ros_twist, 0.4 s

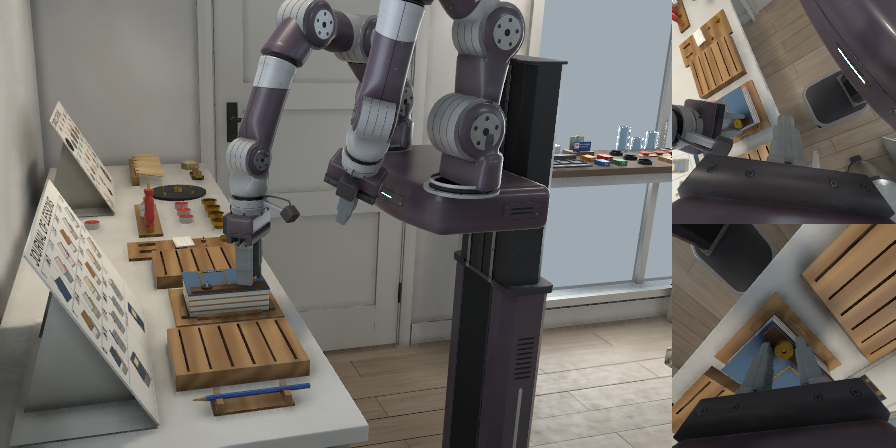R 401 24 944, 0 0 -100, 55 83 1, 33. L 242 98 1072, 3 -53 -85, -77 54 -36, 0. Base. Camera 645 1284 1426, -30 -91 -28, -95 30 3

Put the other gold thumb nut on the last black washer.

right_twist: {linear: {x: -0.001, y: 0.000, z: 0.000}, angular: {x: -0.01, y: -0.02, z: 2.03}}
right_gripper: {position: 0.033}
left_twist: {linear: {x: 0.000, y: 0.000, z: 0.000}, angular: {x: 0.00, y: 0.00, z: 0.00}}
left_gripper: {position: 0.000}
cmd_vel: {linear: {x: 0.000, y: 0.000}, angular: {z: 0.000}}
